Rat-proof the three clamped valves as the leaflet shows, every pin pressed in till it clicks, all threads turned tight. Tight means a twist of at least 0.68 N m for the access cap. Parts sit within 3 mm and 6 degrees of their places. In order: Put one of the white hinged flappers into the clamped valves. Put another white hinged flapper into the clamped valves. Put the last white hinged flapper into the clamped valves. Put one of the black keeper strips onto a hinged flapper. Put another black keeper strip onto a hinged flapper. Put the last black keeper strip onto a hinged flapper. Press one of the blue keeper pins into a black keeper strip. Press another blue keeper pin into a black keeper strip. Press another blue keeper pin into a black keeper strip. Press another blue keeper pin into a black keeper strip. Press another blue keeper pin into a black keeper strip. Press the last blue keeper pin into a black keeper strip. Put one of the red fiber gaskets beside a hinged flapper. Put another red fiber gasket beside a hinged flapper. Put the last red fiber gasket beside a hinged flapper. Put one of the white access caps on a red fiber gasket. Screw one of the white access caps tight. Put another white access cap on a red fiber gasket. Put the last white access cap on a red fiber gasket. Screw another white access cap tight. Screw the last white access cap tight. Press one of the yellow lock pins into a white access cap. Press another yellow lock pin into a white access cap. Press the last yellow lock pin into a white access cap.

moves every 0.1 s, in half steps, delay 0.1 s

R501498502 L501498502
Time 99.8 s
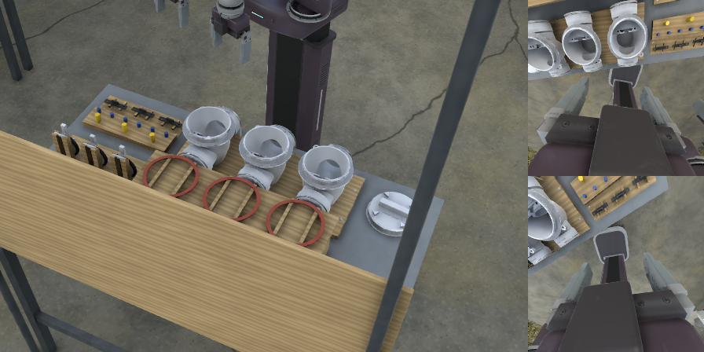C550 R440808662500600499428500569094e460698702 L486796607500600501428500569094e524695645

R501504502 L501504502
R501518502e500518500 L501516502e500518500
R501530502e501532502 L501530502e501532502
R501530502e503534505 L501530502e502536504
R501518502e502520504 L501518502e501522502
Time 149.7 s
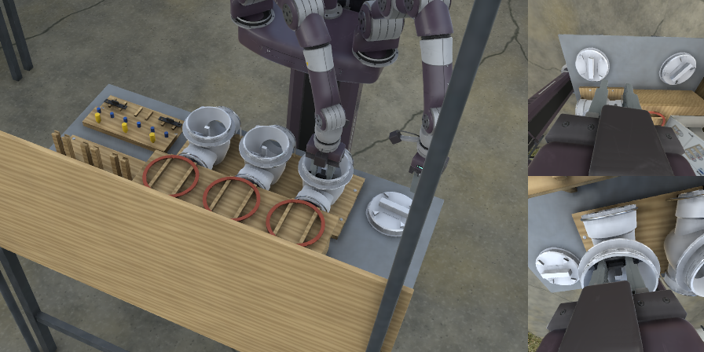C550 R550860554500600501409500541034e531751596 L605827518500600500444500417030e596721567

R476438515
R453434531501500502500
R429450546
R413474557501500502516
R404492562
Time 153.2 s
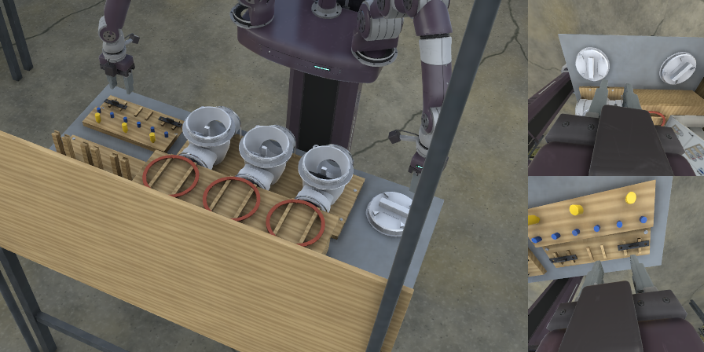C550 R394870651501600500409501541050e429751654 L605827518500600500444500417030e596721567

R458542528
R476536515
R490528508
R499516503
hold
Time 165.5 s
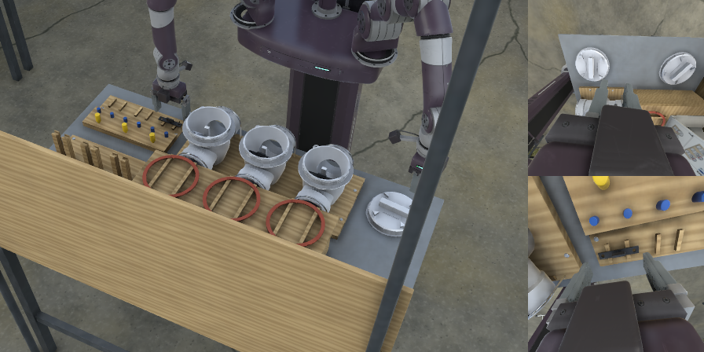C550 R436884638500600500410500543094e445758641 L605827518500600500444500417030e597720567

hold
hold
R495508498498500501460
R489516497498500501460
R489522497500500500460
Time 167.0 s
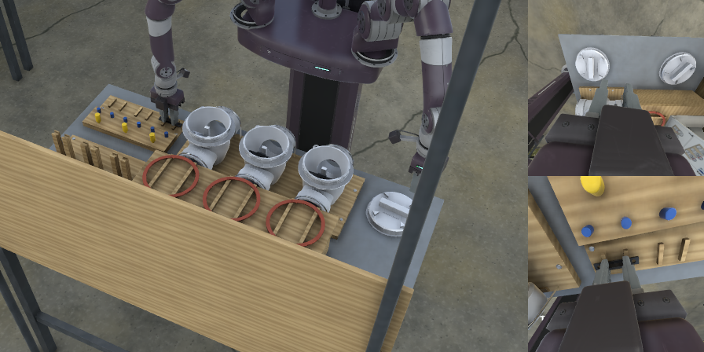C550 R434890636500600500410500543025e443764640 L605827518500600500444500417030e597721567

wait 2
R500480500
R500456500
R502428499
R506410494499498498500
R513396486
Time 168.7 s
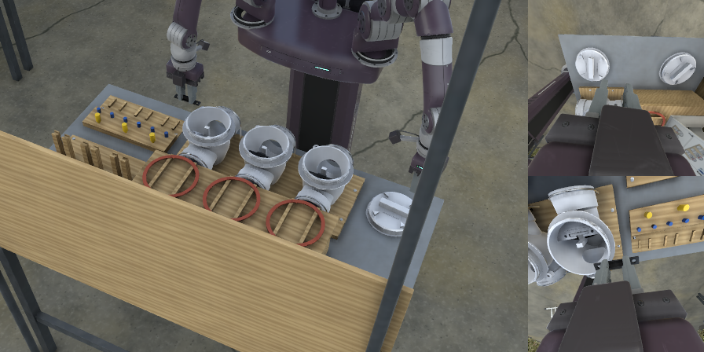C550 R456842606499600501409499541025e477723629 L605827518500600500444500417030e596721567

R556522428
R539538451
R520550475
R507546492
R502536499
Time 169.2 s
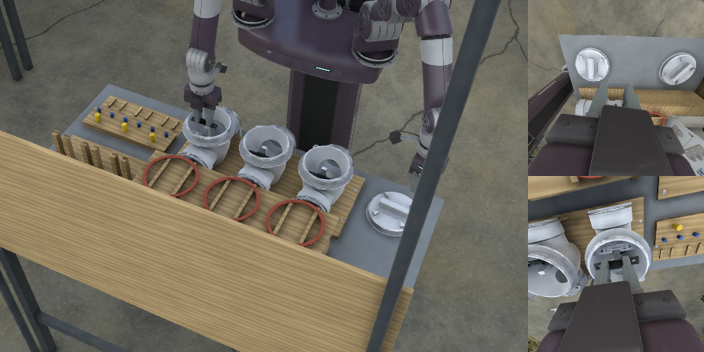C550 R466851593500600500409500541025e479731618 L605827518500600500444500417030e597720567

R501518502
hold
hold
hold
R496512502
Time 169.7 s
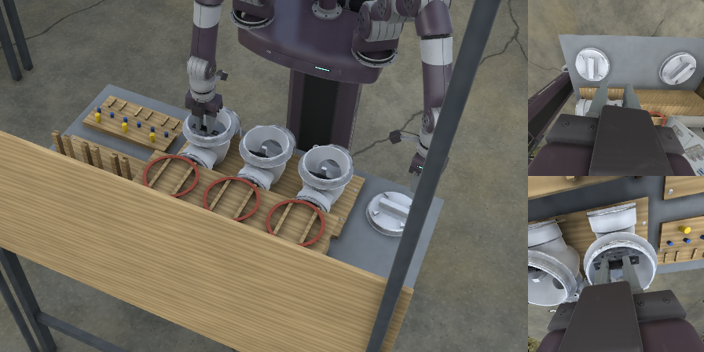C550 R467855592500600500409500541025e478733617 L605827518500600500444500417030e597720567

R492526502502500499500
R494528501
R496522500
R498514501
R498508501
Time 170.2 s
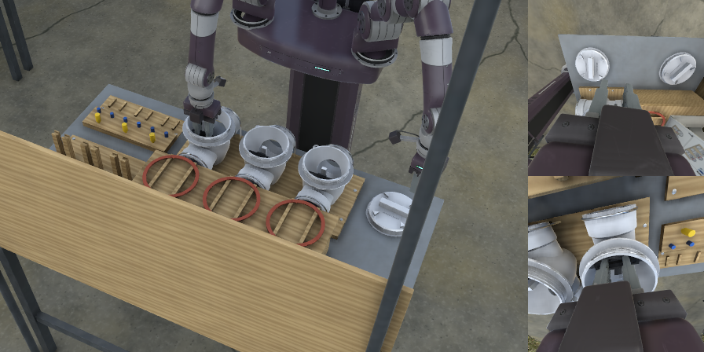C550 R465860592501600501409500541025e476738614 L605827518500600500444500417030e597720567

hold
hold
hold
R498500501500500500510
R498500501500500500509
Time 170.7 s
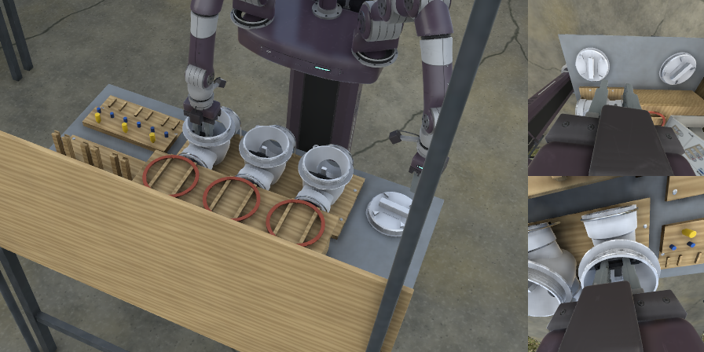C550 R465861592501600501409500541029e476739614 L605827518500600500444500417030e597720567

hold
hold
hold
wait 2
R501478502
R496454505500502500500
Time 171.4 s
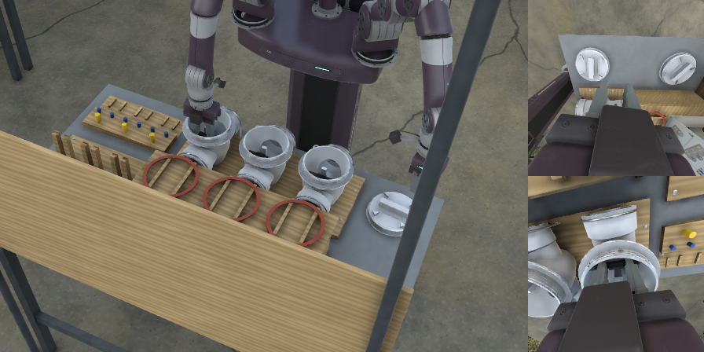C550 R465861592501600501409500541034e476738614 L605827518500600500444500417030e597720567

R476436515500508500500
R455434530500516500490
R428454544500522500500
R409480555501524502500
R400498560501524502500
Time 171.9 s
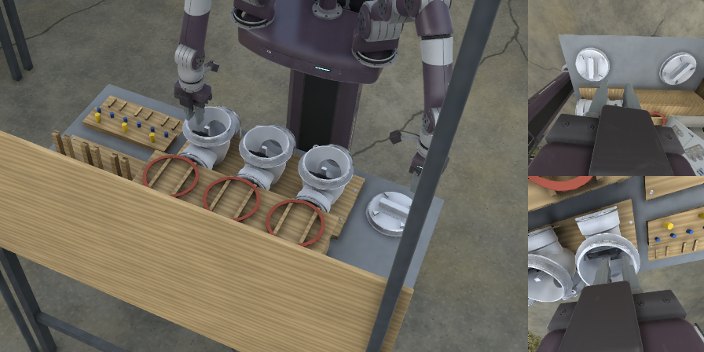C550 R454847598501600500414501551024e471728625 L605827518500600500444500417030e597721567

R399504561501524502500
R400508562501524502500
R400510562501524502500
R400518562501524502500
R400526560501522502500
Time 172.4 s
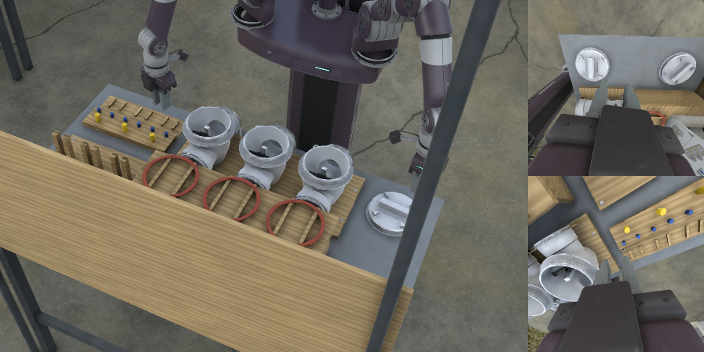C550 R431849612501600500425501567024e459731632 L605827518500600500444500417030e597720567

R402534559501522502500
R404540558501524502500
R406544557502524504500
R408546557502524504500
R410548556500524504500
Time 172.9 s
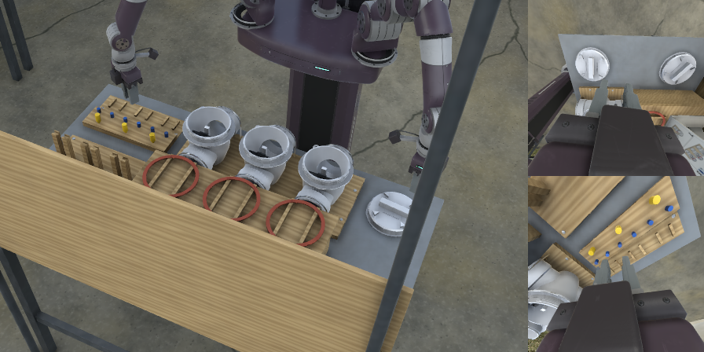C550 R406858627501600500441501581024e442743640 L605827518500600500444500417030e597720567

R410550556499524503500
R413550553501522502500
R421548548501522502500
R437546539502518504500
R453544531500514504500
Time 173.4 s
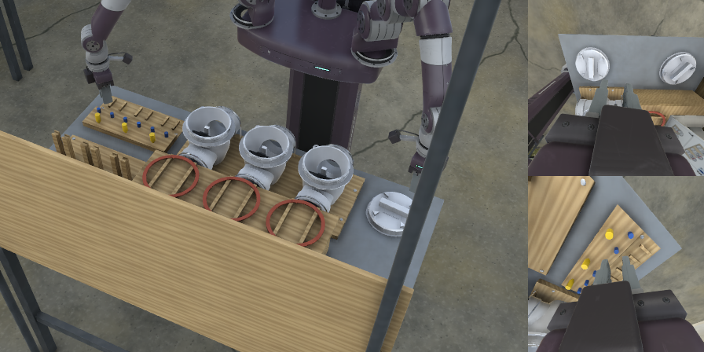C550 R384870640501600500458501591024e429762648 L605827518500600500444500417030e597720567

R474538519
R490530508
R499516503
hold
hold
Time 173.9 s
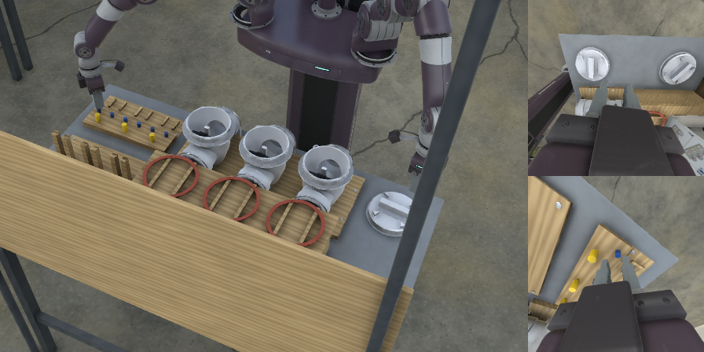C550 R377879644500600500464500593024e426773651 L605827518500600500444500417030e597720567

hold
hold
hold
R503498501
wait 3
R500506504500502500500
R499516507
R499522507
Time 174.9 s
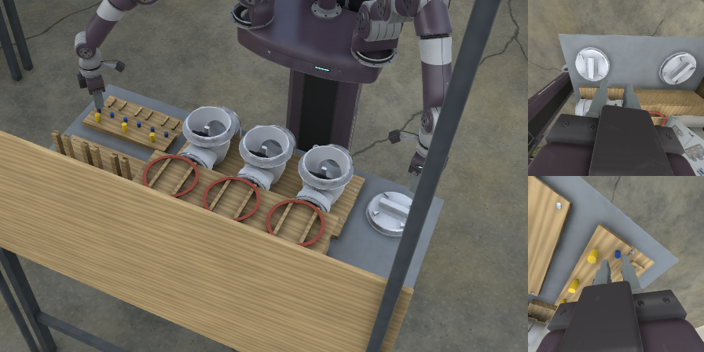C550 R377880645500600500464500593024e426775651 L605827518500600500444500417030e597720567

R500522504
R501518502500500500500
R501514502
hold
hold
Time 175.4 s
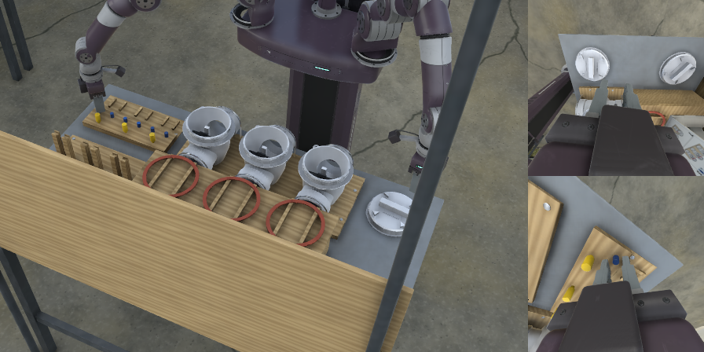C550 R377886645500600500465500593024e425779652 L605827518500600500444500417030e597720567

R503498501
R503498501500500500476
hold
hold
hold
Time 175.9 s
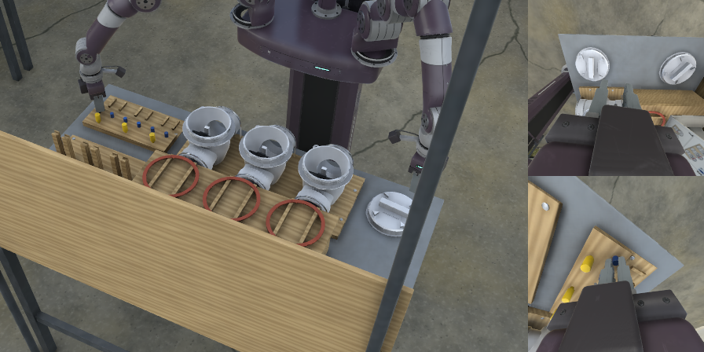C550 R377886645500600500465500593011e425779651 L605827518500600500444500417030e597720567

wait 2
R503480501
R504458500
R511430496
R520414491
R538406481
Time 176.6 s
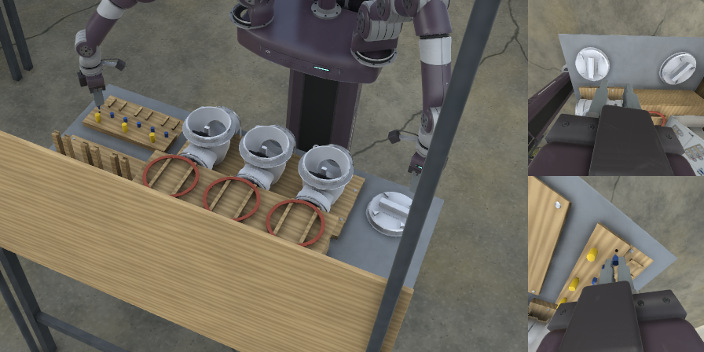C550 R378874644499600500465500593011e427767651 L605827518500600500444500417030e597720567

R555406472
R572412465
R583422461
R590434457
R593442453e565432473
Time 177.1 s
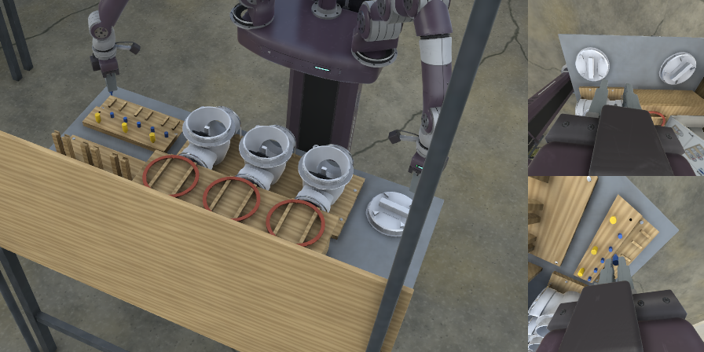C550 R396853635499600500465499594011e440742646 L605827518500600500444500417030e597720567

R596450451e568440474
R598456450e569448476
R603460450
R604466449
R604472449
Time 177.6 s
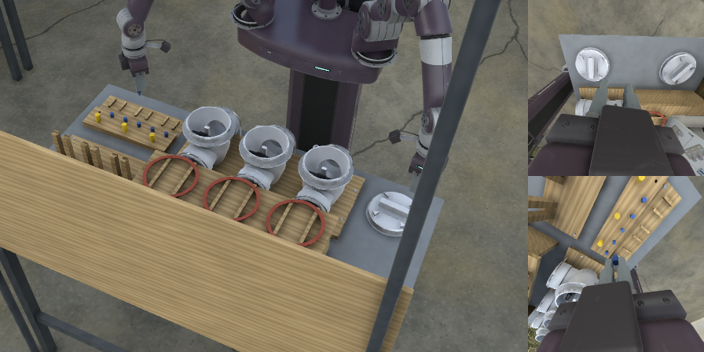C550 R422842621499600500465499594011e458728640 L605827518500600500444500417030e596721567

R603478447
R604482449
R604486449
R603490447499500498500
R605492446
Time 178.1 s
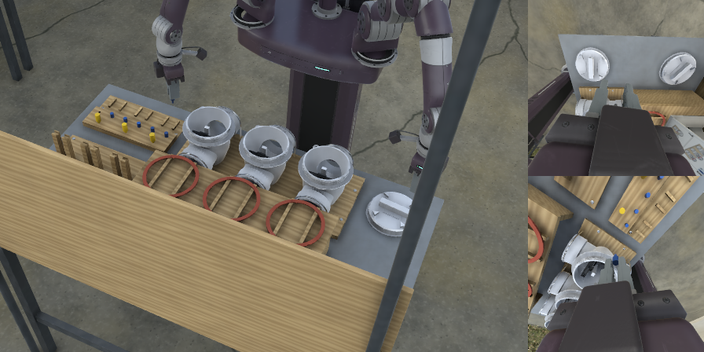C550 R448838607499600500465499594011e474721634 L605827518500600500444500417030e596721567

R606494448
R606496448
R603498447
R603498447
R603498447
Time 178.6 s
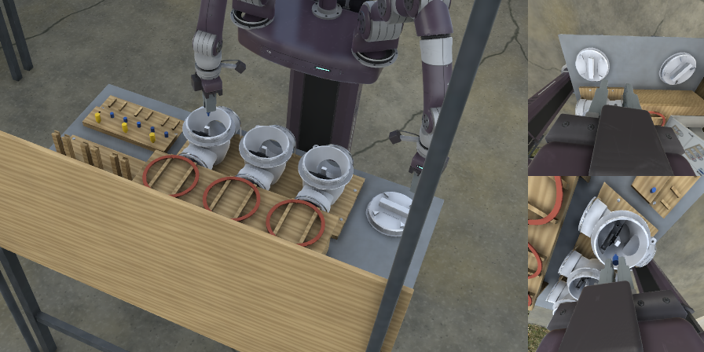C550 R473837595499600500465499594011e485720629 L605827518500600500444500417030e596721567

R605498446499500498500
R605500446
R605500446
R604500445
R604500445
